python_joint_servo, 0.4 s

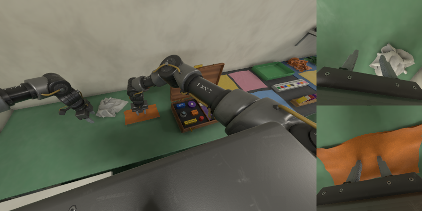R joints 81 -8 -127 62 -53 8 -12, 542 -17 14, 0 1 -100, -4 -100 -1, 42. L joints 87 34 -111 87 -67 -1 53, 550 290 106, 0 0 -100, 100 -1 0, 58. Torso joints 822. Base. Camera 119 -21 706, 54 -17 -83, -29 -96 0
right.servo_j([1.415, -0.136, -2.224, 1.078, -0.930, 0.140, -0.213])
right.gripper.move(0.042)
left.servo_j([1.525, 0.591, -1.937, 1.523, -1.174, -0.018, 0.922])
left.gripper.move(0.058)
torso.move(0.822)
base.move(0.000, 0.000, 0.000)

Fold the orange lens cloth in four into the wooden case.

right.servo_j([1.407, -0.140, -2.228, 1.066, -0.926, 0.141, -0.218])
right.gripper.move(0.037)
left.servo_j([1.524, 0.590, -1.937, 1.520, -1.173, -0.017, 0.920])
